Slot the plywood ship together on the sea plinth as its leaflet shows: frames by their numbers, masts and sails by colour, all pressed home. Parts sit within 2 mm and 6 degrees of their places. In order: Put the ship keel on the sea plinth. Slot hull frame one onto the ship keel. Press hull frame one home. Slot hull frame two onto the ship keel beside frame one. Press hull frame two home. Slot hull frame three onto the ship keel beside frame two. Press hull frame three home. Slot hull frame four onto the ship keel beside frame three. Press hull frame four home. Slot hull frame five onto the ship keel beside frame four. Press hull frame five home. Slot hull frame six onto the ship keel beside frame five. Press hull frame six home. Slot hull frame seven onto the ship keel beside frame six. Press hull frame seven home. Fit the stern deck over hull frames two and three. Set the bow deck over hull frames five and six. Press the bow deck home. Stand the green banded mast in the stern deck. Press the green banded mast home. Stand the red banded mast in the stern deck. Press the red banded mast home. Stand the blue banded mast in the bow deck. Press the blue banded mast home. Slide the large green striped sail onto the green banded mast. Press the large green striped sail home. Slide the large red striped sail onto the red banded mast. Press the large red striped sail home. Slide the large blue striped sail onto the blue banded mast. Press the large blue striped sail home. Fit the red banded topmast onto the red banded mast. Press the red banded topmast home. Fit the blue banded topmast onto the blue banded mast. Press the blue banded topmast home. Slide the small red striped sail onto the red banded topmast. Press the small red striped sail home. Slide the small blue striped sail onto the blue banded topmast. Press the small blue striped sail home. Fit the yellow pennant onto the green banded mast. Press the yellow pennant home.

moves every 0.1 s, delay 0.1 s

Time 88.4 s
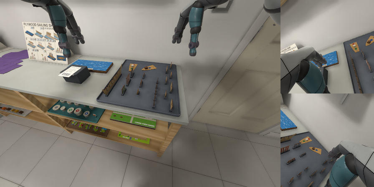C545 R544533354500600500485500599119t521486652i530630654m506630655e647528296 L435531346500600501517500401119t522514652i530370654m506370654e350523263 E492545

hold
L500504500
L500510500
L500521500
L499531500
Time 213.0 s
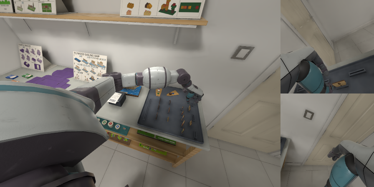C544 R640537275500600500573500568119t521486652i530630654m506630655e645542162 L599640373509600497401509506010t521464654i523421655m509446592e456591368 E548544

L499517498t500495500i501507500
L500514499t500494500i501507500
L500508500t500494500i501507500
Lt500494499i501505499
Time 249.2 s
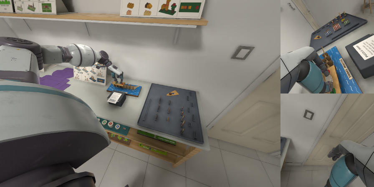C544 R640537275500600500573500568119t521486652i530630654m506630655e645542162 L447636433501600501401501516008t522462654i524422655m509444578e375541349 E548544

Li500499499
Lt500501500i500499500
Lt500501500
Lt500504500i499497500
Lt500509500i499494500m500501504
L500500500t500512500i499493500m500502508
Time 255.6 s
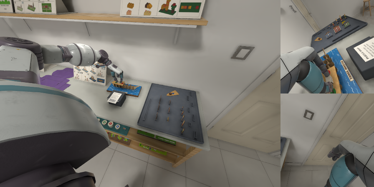C544 R640537275500600500573500568119t521486652i530630654m506630655e645542162 L447634433503600500401503517007t521462653i524425655m509445579e375541349 E548544

hold
L499502500499501500500
L498503500499502499500
L499503500498502499500
L500503500
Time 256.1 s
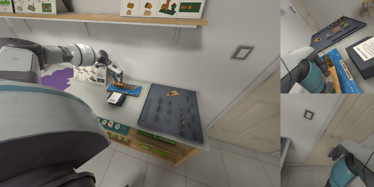C544 R640537275500600500573500568119t521486652i530630654m506630655e645542162 L447635433504600498402505519007t521462653i524425655m509445579e376542350 E548544

L501503500499501500500
hold
L500502500
L500502500
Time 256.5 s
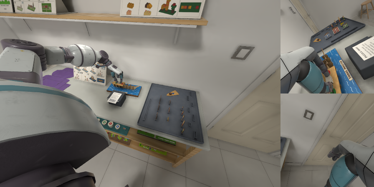C544 R640537275500600500573500568119t521486652i530630654m506630655e645542162 L447636433504600497402505519007t521462653i524425655m509445579e377543350 E548544

L500502500
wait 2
Lt500496499i501504499
Lt500501500i500501500
Li500499500
hold
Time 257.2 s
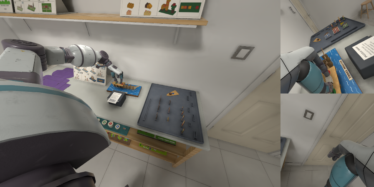C544 R640537275500600500573500568119t521486652i530630654m506630655e645542162 L447636433504600497402505519010t521464653i524423655m509445579e377543350 E548544

Lt500501500i500499500
Li499499500
Lt500505500i499495500m500500501
Lt501510500i499490499m500501506
Lt500511499m500501505
Lt500509500m500503506
Lt500504500m500500507
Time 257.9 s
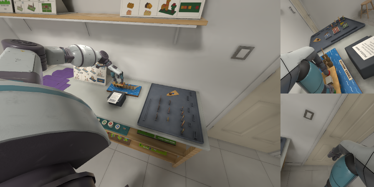C544 R640537275500600500573500568119t521486652i530630654m506630655e645542162 L447636433504600497402505519024t521474653i523414654m509446584e377543350 E548544

Lt500498500m500499507
Lt500497500
L500499500t500496500
L500495500i500501500m500500501
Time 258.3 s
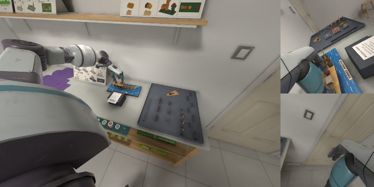C544 R640537275500600500573500568119t521486652i530630654m506630655e645542162 L447636433504600497402505519024t521474653i522413654m509446592e377543350 E548544

L500488500t500498500
L494486502501500501500
L485489503502500504500
L482496504503500506500
